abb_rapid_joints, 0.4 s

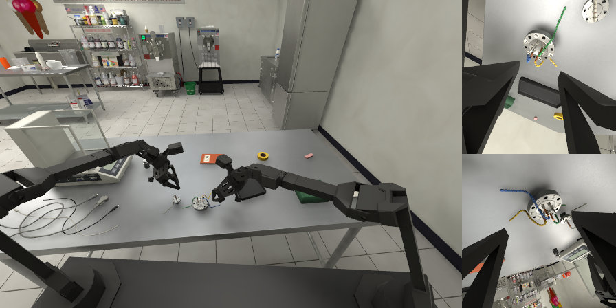R joints 57 31 69 13 44 1, 370 69 113, 19 58 -79, -79 57 23, 66. L joints 23 -1 105 29 64 -52, 386 234 150, 4 -49 -87, 91 38 -18, 40. Camera -119 4 663, 81 3 -58, 4 -100 0
T_ROB_R: MoveAbsJ [57.2,31.1,68.9,13.1,44.2,0.6], vmax, fine, tool0;
T_ROB_R: g_MoveTo 66.0;
T_ROB_L: MoveAbsJ [23.0,-0.7,105.0,29.3,64.4,-51.8], vmax, fine, tool0;
T_ROB_L: g_MoveTo 40.0;

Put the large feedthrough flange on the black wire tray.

T_ROB_R: MoveAbsJ [57.6,38.1,61.2,11.7,45.2,-17.0], vmax, fine, tool0;
T_ROB_L: MoveAbsJ [26.8,4.5,103.3,26.6,60.0,-69.1], vmax, fine, tool0;
